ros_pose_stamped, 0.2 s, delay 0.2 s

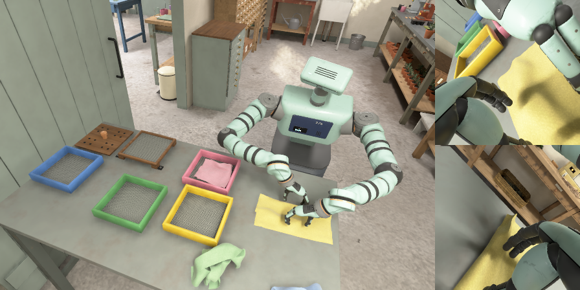R 554 -13 50, -1 0 -100, 4 100 0, 52, tips 12 7 104, 18 72 105, 3 71 105. L 649 11 50, -1 0 -100, -13 99 0, 52, tips 13 -7 105, 18 -71 106, 4 -71 106. Base. Camera 1279 -128 858, -74 -22 -63, -32 95 4
right_pose: {position: {x: 0.5543, y: -0.0126, z: 0.0495}, orientation: {x: -0.021, y: -1.000, z: 0.000, w: 0.003}}
right_gripper: {position: 0.0520}
right_thumb: {thumb_x: 0.0123, thumb_y: 0.0067, thumb_z: 0.1045}
right_index: {index_x: 0.0178, index_y: 0.0717, index_z: 0.1052}
right_middle: {middle_x: 0.0031, middle_y: 0.0710, middle_z: 0.1052}
left_pose: {position: {x: 0.6494, y: 0.0111, z: 0.0503}, orientation: {x: 0.065, y: -0.998, z: 0.001, w: 0.003}}
left_gripper: {position: 0.0517}
left_thumb: {thumb_x: 0.0125, thumb_y: -0.0072, thumb_z: 0.1046}
left_index: {index_x: 0.0178, index_y: -0.0714, index_z: 0.1056}
left_middle: {middle_x: 0.0037, middle_y: -0.0715, middle_z: 0.1055}
base: {forward: 0.0000, left: 0.0000, turn_left: 0.000}

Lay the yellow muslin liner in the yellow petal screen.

right_pose: {position: {x: 0.5549, y: -0.0039, z: 0.0257}, orientation: {x: 0.028, y: -1.000, z: -0.001, w: 0.002}}
right_gripper: {position: 0.0521}
right_thumb: {thumb_x: 0.0125, thumb_y: 0.0065, thumb_z: 0.1044}
right_index: {index_x: 0.0177, index_y: 0.0715, index_z: 0.1057}
right_middle: {middle_x: 0.0032, middle_y: 0.0712, middle_z: 0.1052}
left_pose: {position: {x: 0.6530, y: 0.0032, z: 0.0260}, orientation: {x: 0.036, y: -0.999, z: 0.002, w: 0.000}}
left_gripper: {position: 0.0520}
left_thumb: {thumb_x: 0.0126, thumb_y: -0.0069, thumb_z: 0.1046}
left_middle: {middle_x: 0.0038, middle_y: -0.0717, middle_z: 0.1056}
base: {forward: 0.0001, left: 0.0001, turn_left: 0.000}
